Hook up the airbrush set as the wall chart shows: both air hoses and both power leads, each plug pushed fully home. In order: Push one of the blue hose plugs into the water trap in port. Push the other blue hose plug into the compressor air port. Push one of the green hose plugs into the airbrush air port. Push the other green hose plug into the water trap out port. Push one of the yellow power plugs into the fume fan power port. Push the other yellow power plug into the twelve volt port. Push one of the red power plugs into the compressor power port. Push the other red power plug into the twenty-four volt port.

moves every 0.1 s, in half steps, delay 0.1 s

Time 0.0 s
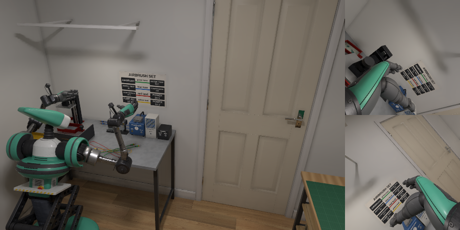C525 R426664644473502596593476526096t515488623i521606624m504606625r487607622l472604602e422755598 L324664694595500532532487406096t515512623i521394624m504394625r487393622l472396602e240722690

hold
Rm500498500
Ri498500500m500481499r500489501l500498501
Ri496500500m500456485r500458494l502476507
Ri495500500m502445462r502436467l506446496
Rm502458456r503449447l507439468
Ri498500500m502482468r502476456l504462454
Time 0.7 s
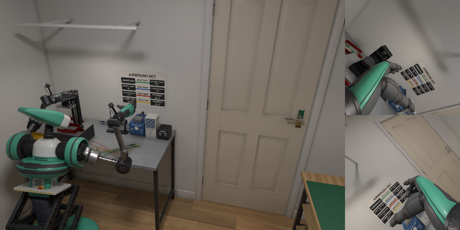C525 R426664644473502596593476526076t515488623i517605624m505553600r488550603l476563606e422755598 L324664694595500532532487406096t515512623i521394624m504394625r487393622l472396602e240722690

Rl502488463
Rm500499494l500500483
Rm500500496r500501495l501500494
Rr500500498 L498486500
Rr500500498 L494462503498502500500
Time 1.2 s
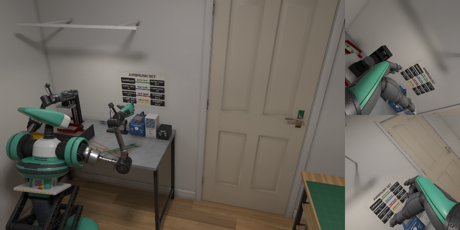C525 R426664644473502596593476526072t515488623i516605624m506544575r490540568l479539560e422755598 L324664694595500532532487406096t515512623i521394624m504394625r487393622l472396602e240722690

Rr500500499 L475448510494504501500
R500498498 L448448521490506503500
L423466532486506503500
L409486537484508504500e451508497
L407504539482510504500e439520496
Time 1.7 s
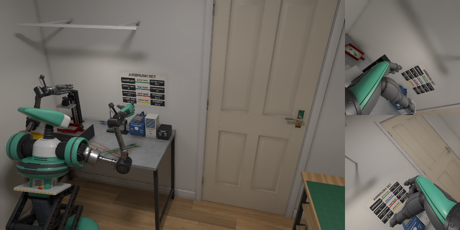C525 R426664644473502596593476526072t515488623i516605624m506544575r490540567l479539559e422755598 L312654699596505528528479406096t515512623i521394624m504394625r487393622l472396602e238718689

L407516537482510504500e423522489
L409526537482510504500e420528486
L411534537482508504500e418532480
L417542534484508506500e430536479
L421546532486508505500
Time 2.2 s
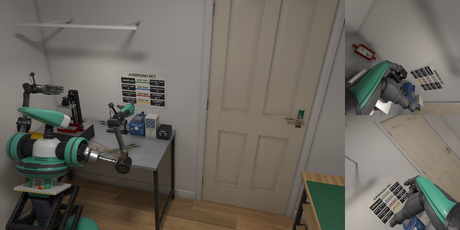C525 R426664644473502596593476527072t515488623i516605624m506544575r490540567l479539559e422755598 L288660709598512518521465409096t515512623i521394624m504394625r487393622l472396602e219725686

L434542526486508503500
L452534521488506503500e466526485
R500500500 L471520511e473512487
Le485502491
hold
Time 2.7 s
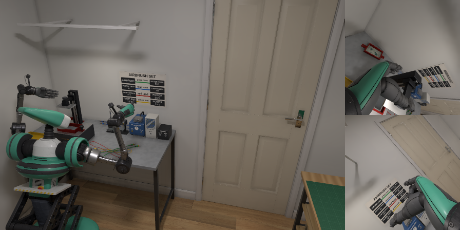C525 R426664644473502596593476527072t515488623i516605624m506544575r490540567l479539559e422755598 L275669714598515512518458411096t515512623i521394624m504394625r487393622l472396602e208733682

L502500500
hold
Le513502507
Le528506515
Le538508518
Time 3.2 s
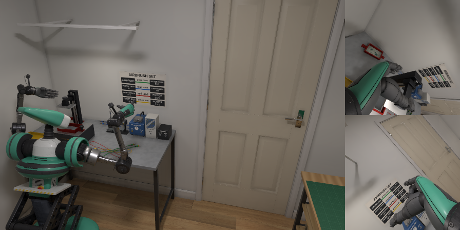C525 R426664644473502596593476526072t515488623i516605624m506544575r490540567l479539559e422755598 L275669714598516512518458411096t515512623i521394624m504394625r487393622l472396602e208733682

hold
hold
L498500498498500500500
hold
hold
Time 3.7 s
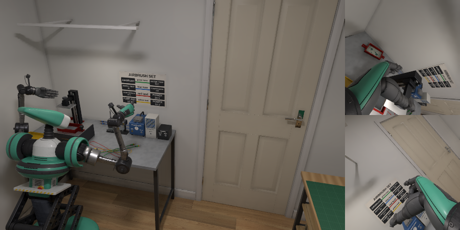C525 R426664644473502596593476526072t515488623i516605624m506544575r490540567l479539559e422755598 L275669714598516512518457411096t515512623i521394624m504394625r487393622l472396602e213734684

hold
R500494496 L500494498502500500500
R499482494502500500500e499484506 L499480494e504484496
R497466490e497468508 L499462492502500500500e503466488
R497450488502500500500e495454507 L499444490e500450480
R499442492e496446502 L499442492e498444478
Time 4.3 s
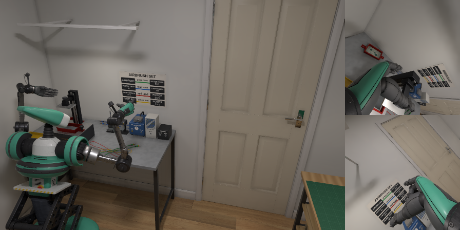C525 R426660643473501596593476526072t515488623i516605624m506544575r490540567l479539559e422751598 L275665713598516512518458411096t515512623i521394624m504394625r487393622l472396602e213730684

R500446498e494448501 L500446496500500500500e498448480
R500454502500500500500e494454501 L498456502e498454480
R498460504e492460501 L500460504e498460482
R500462502e492462501 L500462502e498462482
R500462502e492462501 L500464502e500462482
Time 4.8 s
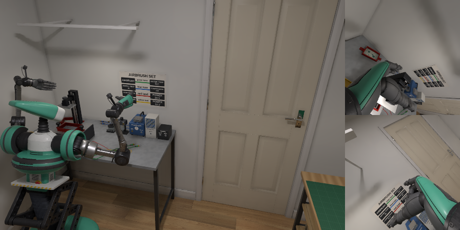C525 R425647642473500596593476526072t515488623i516605624m506544575r490540567l479539559e421738599 L275651712598515512517459411096t515512623i521394624m504394625r487393622l472396602e213717678

R500460502e492460501 L500464502e500462482
R501462506498500500500e490462505 L500466504e500462482
R501472506e485468509 L501476506498500500500e500470482
R501486508498500500500e485484513 L501490508e501484486
Re493496511 L501500506
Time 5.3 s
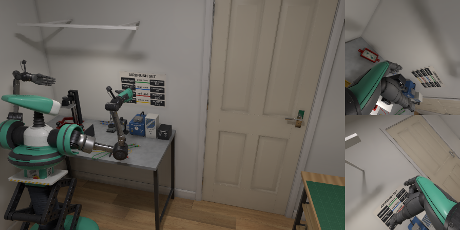C525 R426637643473501596593476526072t515488623i516605624m506544575r490540567l479539559e418729600 L275642713598515512517458411096t515512623i521394624m504394625r487393622l472396602e213707674

R500502504
L500500502
hold
hold
B499501506
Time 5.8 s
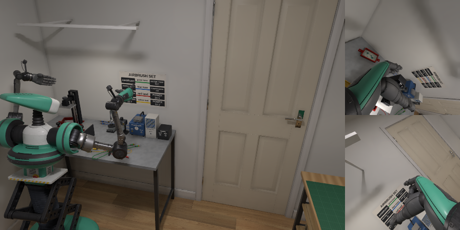C525 R426637644473502596593476527072t515488623i516605624m506544575r490540567l479539559e417728601 L275643714598516512517458411096t515512623i521394624m504394625r487393622l472396602e213707673

B498503521
L498498500 B497506539
B496508549
B496508547
B497506535
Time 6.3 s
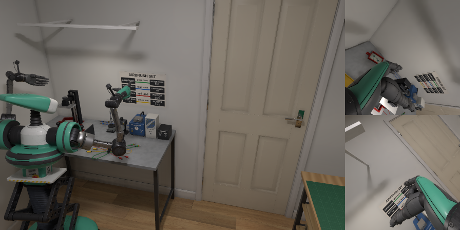C525 R417637655464502593590476535072t515488623i516605624m506544575r490540567l479539559e412728612 L260643711596516521526458413096t515512623i521394624m504394625r487393622l472396602e202707664

hold
hold
hold
hold
hold
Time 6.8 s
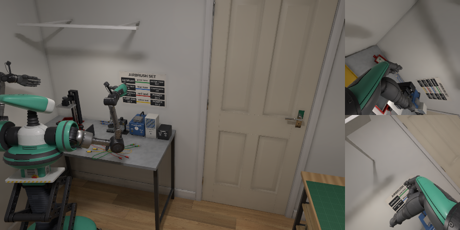C525 R411637662458501591588476541072t515488623i516605624m506544575r490540567l479539559e408728619 L251643708595516527531458415096t515512623i521394624m504394625r487393622l472396602e195707658

hold
hold
hold
R484514520494494501500t500503501i500497501
R462530540488488501500t500509501i500492501
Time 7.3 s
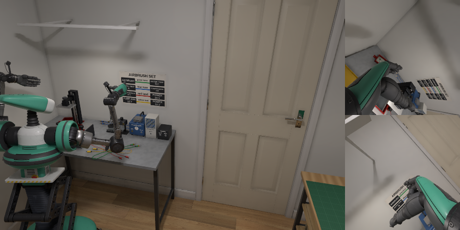C525 R410637662458501591588476541072t515488623i516605624m506544575r490540567l479539559e408728619 L250643708595516527531458415096t515512623i521394624m504394625r487393622l472396602e195707658

R445542558486482503500t500511501i500489501
R438548566484480504500t500512501i500488500
R434552571482480504500t500509497i499487491
R434554569482480506500t500511491i500487485
R434554569482478506500t500512484i500489484
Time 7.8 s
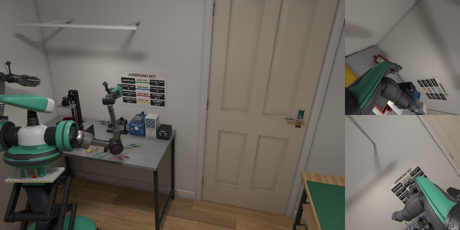C525 R396649677445512583582485556049t515502624i515588624m506544575r490540567l479539559e405733620 L250643708595516527531458415096t515512623i521394624m504394625r487393622l472396602e195707658

R434554571484478504500t500510485i501490490
R434554571484478506500t501510490i502489496
R434554571484480506500t501511496i501490499
R435552573482480506500t501510499i500495500
R435552573484482506500t500503499i500497500
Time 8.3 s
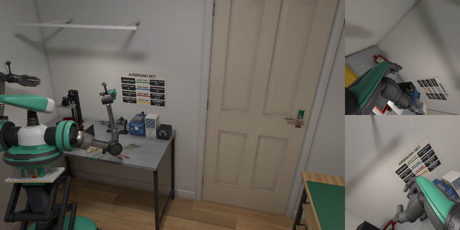C525 R377665697429521567568499573020t516522607i517569607m506544575r490540567l479539559e402738622 L250643708595516527531458415096t515512623i521394624m504394625r487393622l472396602e195707658

R435550573486482503500
R433550575486484503500t500499500
R435548577486486503500t501502500
R435548579488488503500t500499500i500499500
R437546578490490503500t500502499i500496499m500500498r500501498l500500499
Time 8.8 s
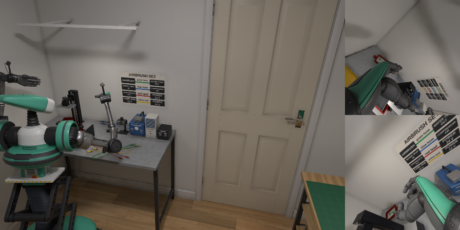C525 R361678714419525554558511581016t517524606i517567608m506544575r490540567l479539559e400737627 L250642708595516527531458415096t515512623i521394624m504394625r487393622l472396602e195707658

R437544580490492503500t500501500i500499500m500499500r500500499l500501500
R437544580492494503500t500504499i500498499m500500499r500500499
R436542583492496503500t501501501i500502501m500500501l500500501
R438540582494498503500
R438538584496500500500
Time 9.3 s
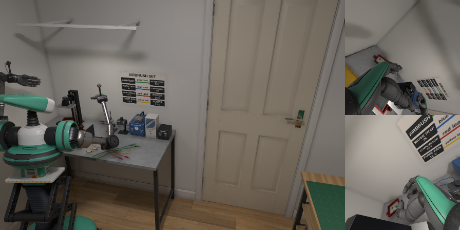C525 R344691735415528545550520584013t517527606i517566607m506543573r490540566l479539559e392737639 L250642708595516527531458415096t515512623i521394624m504394625r487393622l472396602e195707658

R438538586496502500500
R440536588496504500500
R440534588498506498500
R442534588500508498500
R444538590500508496500
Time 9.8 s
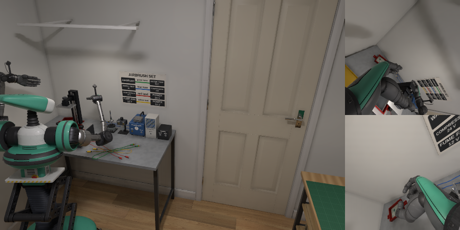C525 R328701757415529544551524583014t518526607i518567608m506544574r490540566l478539560e377735652 L250642708595516527531458415096t515512623i521394624m504394625r487393622l472396602e195707658

R448542589499510492500
R458550586499510488500
R470560581496508484500
R491574569496506476500
R511582553495506468500
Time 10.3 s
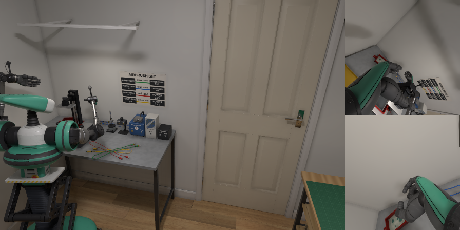C525 R315717782421539547558520579014t518526607i518567608m506544574r490540566l478539560e358726664 L250643708595516527531458415096t515512623i521394624m504394625r487393622l472396602e195707658

R537584529494504462500
R557580505492502461500
R569578489492500461500
R573576481492498461500e543516484
R566580480492496463500
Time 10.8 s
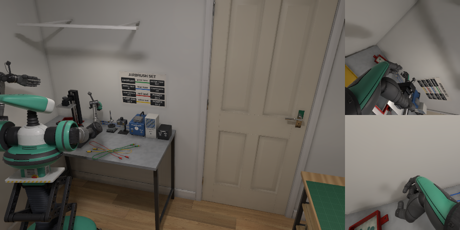C525 R326737786437563545562507578014t518526607i518567608m506544574r490540566l478539560e359726663 L250642708595516527531458415096t515512623i521394624m504394625r487393622l472396602e195707658

R560584480493496467500
R549590485493496471500
R537590492494496475500
R522576498494498482500
R508558501
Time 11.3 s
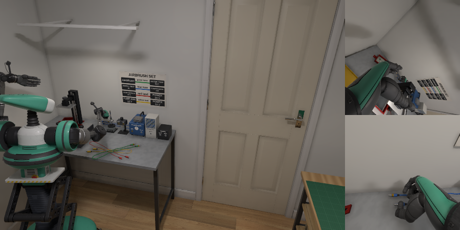C525 R341760781456581538559494580014t518526607i518567608m506544574r490540566l478539560e365731659 L250642708595516527531458415096t515512623i521394624m504394625r487393622l472396602e195707658

R500530502498500496500
hold
hold
hold
hold
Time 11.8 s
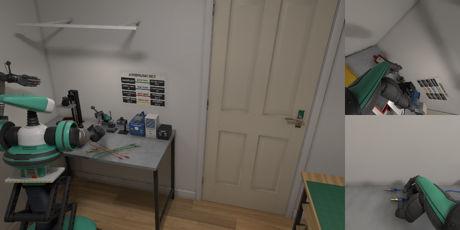C525 R342768781460584537559493581014t518526607i518567608m506544574r490540566l478539560e363732660 L250642708595516527531458415096t515512623i521394624m504394625r487393622l472396602e195707658

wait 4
R500500500
R498504502
R496508504
R496508504
R496508504
R496510504
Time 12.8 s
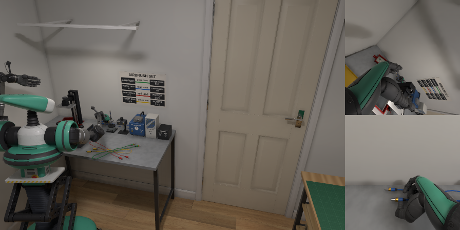C525 R342770782460584537559493581014t518526607i518567608m506544574r490540566l478539560e362731660 L250643708595516527531458415096t515512623i521394624m504394625r487393622l472396602e195707658

R496510504
R496508504502502500500
R496508504
R496508504
R498508504
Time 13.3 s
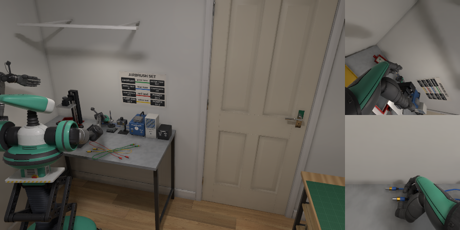C525 R341773783460584537559493580014t518526607i518567608m506544574r490540566l478539560e359731661 L250642708595516527531458415096t515512623i521394624m504394625r487393622l472396602e195707658

R498508504
R498510504
R498510502
R498510500
R500512500
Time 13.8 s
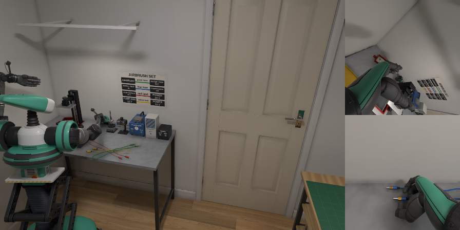C525 R340775784460584537559493580014t518526607i518567608m506544574r490540566l478539560e357730662 L250642708595516527531458415096t515512623i521394624m504394625r487393622l472396602e195707658

R500510500
R500510500
R500510500
R500510500
R500498500t499500500r500500501
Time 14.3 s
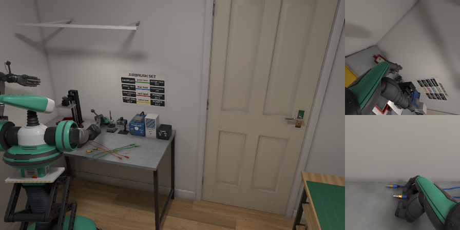C525 R340777784460584538559492580014t518526607i518567608m506544574r490540566l478539560e355730663 L250642708595516527531458415096t515512623i521394624m504394625r487393622l472396602e195707658

R500498500
Rl501500500
hold
hold
hold
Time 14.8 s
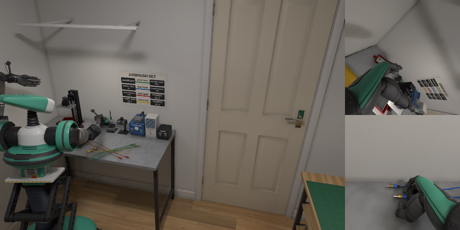C525 R340777784460584537559493580014t517527607i518567608m506544574r490540566l479539560e355730663 L250642708595516527531458415096t515512623i521394624m504394625r487393622l472396602e195707658

hold
Rt500504500i500496500
Rt500505500i500495500
Ri500494500
Ri501494500
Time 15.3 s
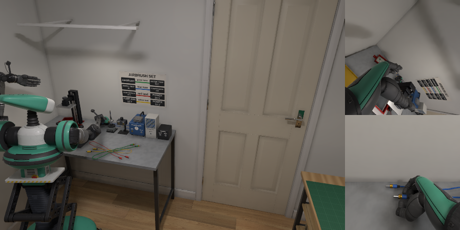C525 R340777784460584537559493580008t517530607i518564608m506543574r490540566l479539560e355730662 L250642708595516527531458415096t515512623i521394624m504394625r487393622l472396602e195707658

Rt500502500i501494500
Ri501494500
Rt500503500i500499499
Rt501502498i501496497r500500499
R500502500t501506497i501492496m500500497r500500497l500500498
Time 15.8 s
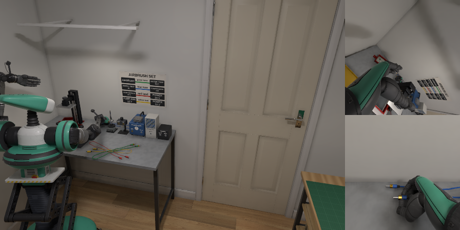C525 R340777784460584537559493580003t517533607i519558608m506543574r490540566l479539560e355730662 L250642708595516527531458415096t515512623i521394624m504394625r487393622l472396602e195707658

Rt502509495i502489495l500500497
Rm500500497r500500497
R498502500500500502500m500500497r500500497l501500497
Rt500506497i501494497m500500497r500500497
Rt500504498i500495498m500500497r500500497l501501498
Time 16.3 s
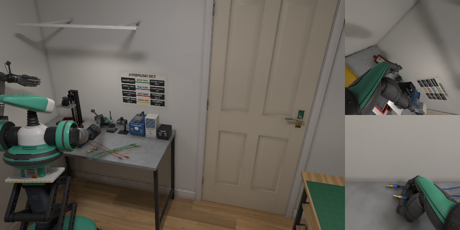C525 R340777785460583537559493580002t519533607i520556608m506544570r490540562l479539556e355730663 L250642708595516527531458415096t515512623i521394624m504394625r487393622l472396602e195707658

Rt499506497i500494497m500500497r500500497l500500498
Ri501493497m500500497l500500498
R500502498t500508496i501492496m500500497r500501497l500500498
Rt500509495i501491495m500500497l500501498
Rt500510495i501490495m500501498
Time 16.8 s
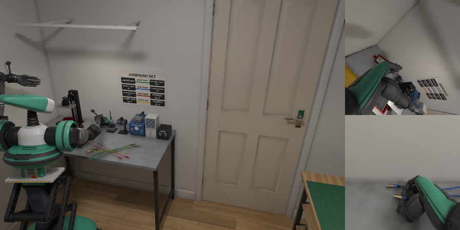C525 R340777784459583537559493580001t518533607i519556608m506544565r490540558l479540553e355730663 L250642708595516527531458415096t515512623i521394624m504394625r487393622l472396602e195707658

R502498500m500501498r500501499l500501499
R500476500m500501499l500501499
R500448498r499501499
R498416496502500502500t500507496i501492496r499501499l500501499
R497398494504500502500t500505497i501495497
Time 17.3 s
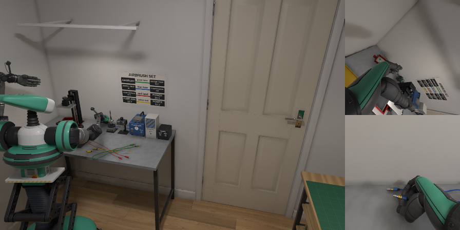C525 R340771784459583538560493580002t518533607i519556608m506545563r490541556l478541551e357730662 L250643708595516527531458415096t515512623i521394624m504394625r487393622l472396602e195707658

R495388492i501494497r500502500
R495388490502500502500t500506497i501493497
R493388489504502504500t500507496i501492496r500501500
R491390489t500508495i502491495e517470506
R493390487504500502500t500509495i502490495e513464509
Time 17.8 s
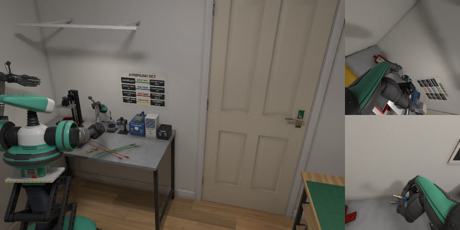C525 R338742782458581541561491579002t518533607i518556608m506545563r490543556l478542551e363726662 L250642708595516527531458415096t515512623i521394624m504394625r487393622l472396602e195707658

R491388487504500504500t500510495i502490494e507462509
R489388487504502504500e501460510
R491390487504502504500
R489390487504500504500
R489390485504500504500t500507496i502492496
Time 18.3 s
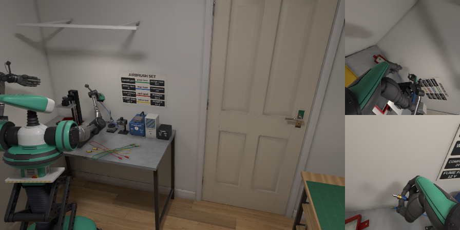C525 R336713779456578545562490578002t518534607i519556608m506545563r490543556l478542551e365716665 L250643708595516527531458415096t515512623i521394624m504394625r487393622l472396602e195707658

R489390485504502502500t500505497i501494497
R489390485504502502500
R487390487504500504500l500500501
R487390485504500504500m500500501
R486390483504502504500
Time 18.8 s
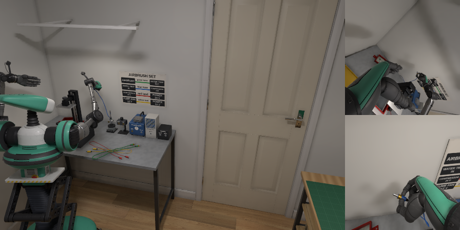C525 R332684776454575548563489577002t518534607i518556609m506545563r490543556l478542551e361703668 L250642708595516527531458415096t515512623i521394624m504394625r487393622l472396602e195707658

R486390481506502503500e482430500
R488392475506502501500
R491394467506502501500
R492396457506502503500
R495404446504502504500
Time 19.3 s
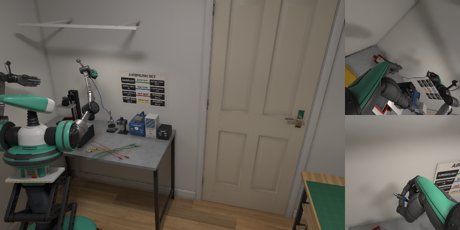C525 R329656770453571553564487575002t518534607i518556609m506545564r490543556l478542551e356686667 L250642708595516527531458415096t515512623i521394624m504394625r487393622l472396602e195707658

R499414432504502504500
R506424421504502504500
R518436412504502504500i502493495
R527448405504500504500i502492495e545500490
R539464402504500504500t500506497i502491494m500500499l501500500
